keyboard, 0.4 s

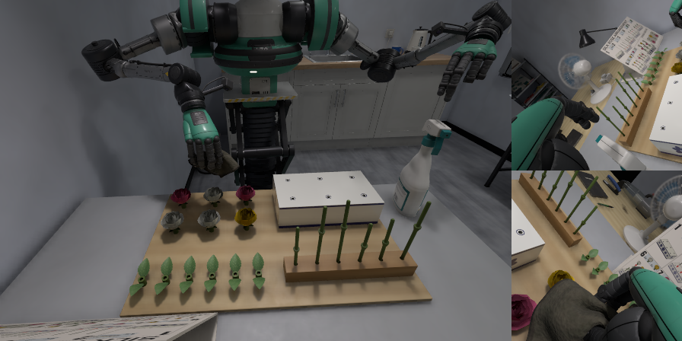R -120 314 525, 1 100 0, 41 -1 -91, 0, tips 20 39 124, 27 56 126, 6 52 126, -13 47 122, -28 49 109. L 461 168 584, -22 94 -26, 64 34 69, 92, tips 15 7 124, 23 -100 125, 7 -100 125, -10 -41 66, -21 -39 60. Base. Camera 1272, -1 54 84, 100 3 0

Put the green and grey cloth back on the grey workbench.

R> a89 s19 e4 x1
